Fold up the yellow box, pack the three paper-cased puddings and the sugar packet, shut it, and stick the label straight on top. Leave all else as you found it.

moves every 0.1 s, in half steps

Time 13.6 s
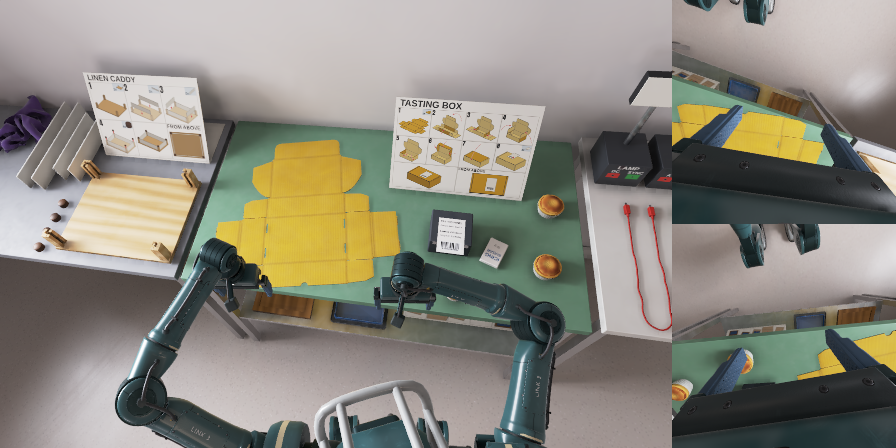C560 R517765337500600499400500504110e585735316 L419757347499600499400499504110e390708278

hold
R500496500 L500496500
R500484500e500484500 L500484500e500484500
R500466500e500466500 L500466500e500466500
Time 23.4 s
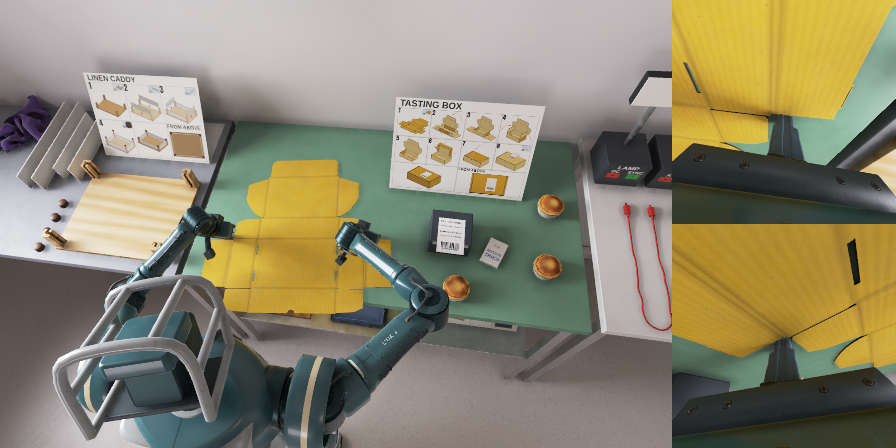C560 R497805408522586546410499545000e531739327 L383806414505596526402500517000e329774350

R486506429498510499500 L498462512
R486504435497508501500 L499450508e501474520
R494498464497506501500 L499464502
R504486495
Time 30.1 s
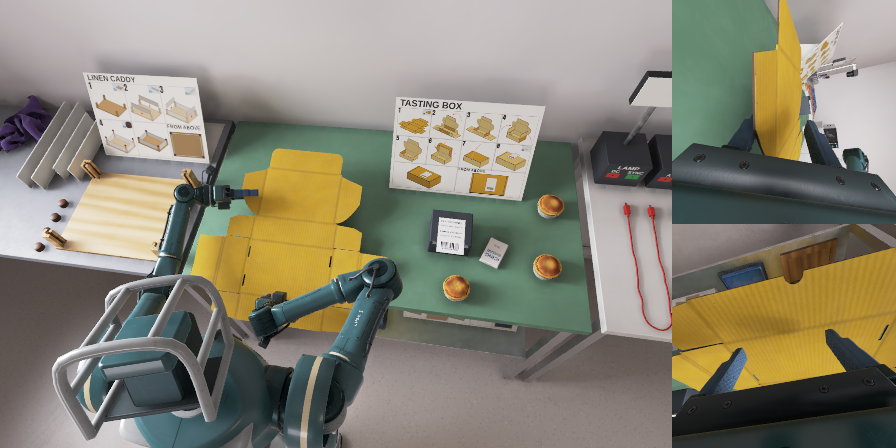C560 R439799359510582557401500517110e506741346 L412783439596526513529415456054e352775357

R518474602532500495500 L495500502500500500460
R516488602532500495500 L494500500500502500466
R517508594527500495500 L494498500503502499500
R511530562516500497500 L497500497513508499500
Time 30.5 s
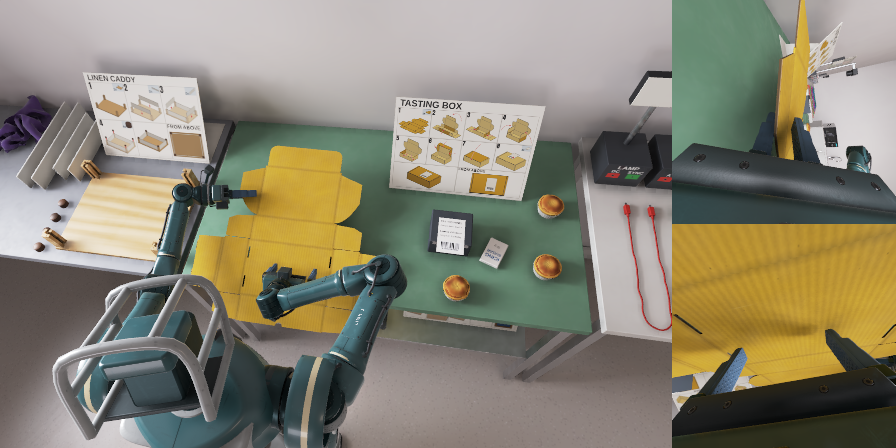C560 R443797382513566574401500517110e507737346 L411783439596525513528415456018e351775358

R505544527 L498500489524516498500
R501540509 L499500487528520500500
R501534503500500500500 L498500489529520498500
R500532500 L498498489529520498500
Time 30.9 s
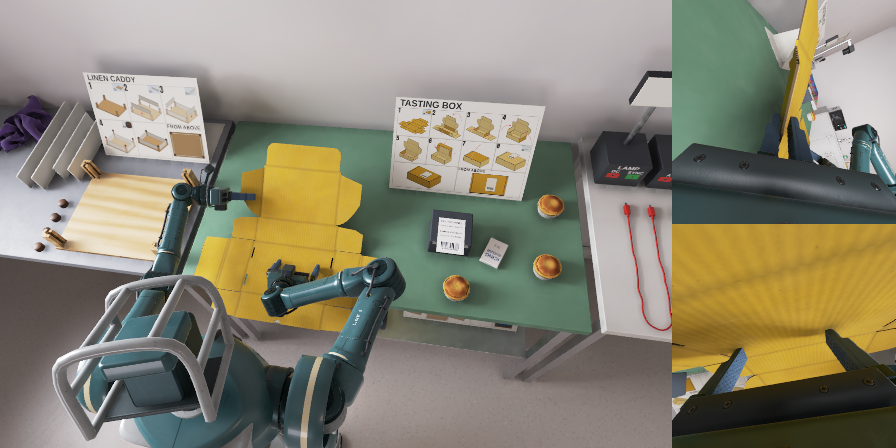C560 R443803386513563576402500517110e506741346 L410784437597523504520425437012e352772360

R501528498 L498494482532520499500
R500522496 L496472458547524500500
L493454433559530503500
L488452417565530503500
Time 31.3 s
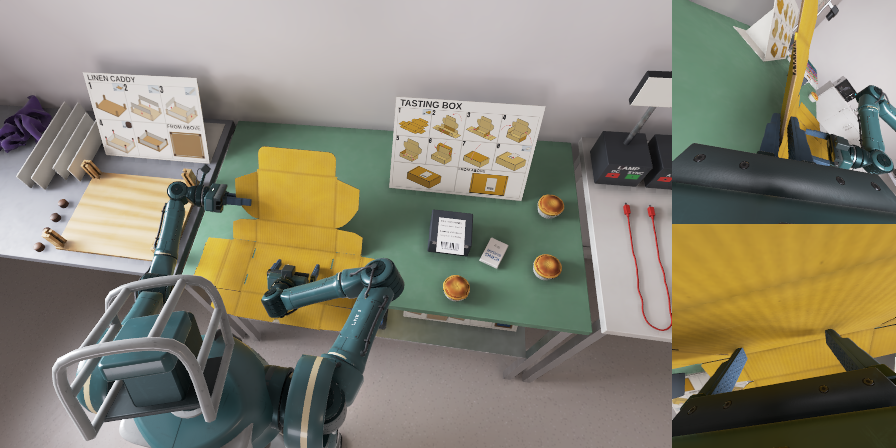C560 R443804386514562577402500517110e505741346 L409778428597523494506452413012e349775357

L486462410568530502500
L488476406568526500500
L486490405566522499500
L483506406565518498500
